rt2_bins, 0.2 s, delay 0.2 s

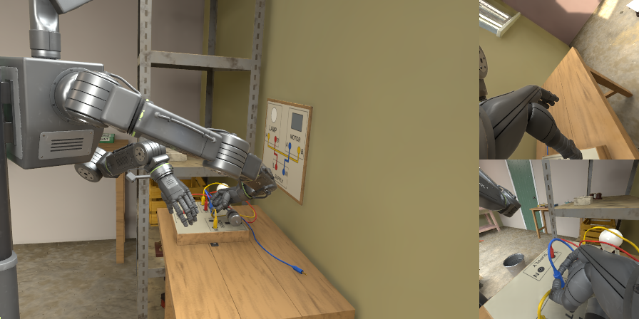R 487 -119 75, -67 24 -71, 34 94 0, 2, tips 14 28 90, 15 48 92, 6 38 52, -8 37 46, -18 35 43. L 323 -171 109, 33 -6 -94, 18 98 0, 81, tips 13 10 103, 18 -89 104, 3 -90 105, -11 -90 102, -24 -88 86. Base. Camera -267 -942 492, 71 67 -21, 69 -72 7

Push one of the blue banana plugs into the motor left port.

0 130 128 147 127 124 124 254 128 128 128 128 128 128 128 128 128 128 128 128 128 128 128 128 128 128 128 128 128 0 128 128 128 128 128 128 128 128 128 128 128 128 128 128 128 128 128 128
